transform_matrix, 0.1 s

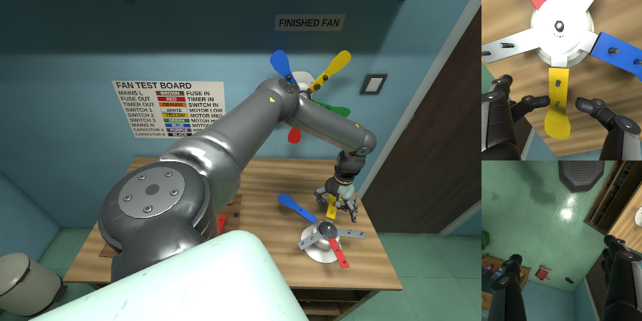R 523 -271 452, 0 0 -100, 0 100 0, 126, tips 0 -75 145, 23 74 147, 0 74 147, -23 74 147. L 606 348 121, 3 -2 -100, -58 81 -3, 35, tips 0 29 128, 23 -82 143, 0 -24 130, -23 -82 143. Base. Head 64 42. Camera 94 75 786, 32 66 -67, 90 -44 0
right matrix: -1.000 0.001 -0.003 0.523 0.001 1.000 0.000 -0.271 0.003 0.000 -1.000 0.452; gripper: 0.126; thumb: 0.000 -0.075 0.145; index: 0.023 0.074 0.147; middle: 0.000 0.074 0.147; ring: -0.023 0.074 0.147
left matrix: -0.815 -0.579 0.028 0.606 -0.579 0.815 -0.021 0.348 -0.011 -0.033 -0.999 0.121; gripper: 0.035; thumb: 0.000 0.029 0.128; index: 0.023 -0.082 0.143; middle: 0.000 -0.024 0.130; ring: -0.023 -0.082 0.143
base: 0.000 0.000 0.000
head: 1.114 0.739

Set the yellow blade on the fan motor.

right matrix: -1.000 0.000 -0.001 0.522 0.000 1.000 0.000 -0.271 0.001 0.000 -1.000 0.453
left matrix: -0.914 -0.405 0.023 0.564 -0.405 0.914 -0.026 0.379 -0.010 -0.033 -0.999 0.134; gripper: 0.045; thumb: 0.000 0.031 0.128; index: 0.023 -0.095 0.135; middle: 0.000 -0.031 0.130; ring: -0.023 -0.095 0.135
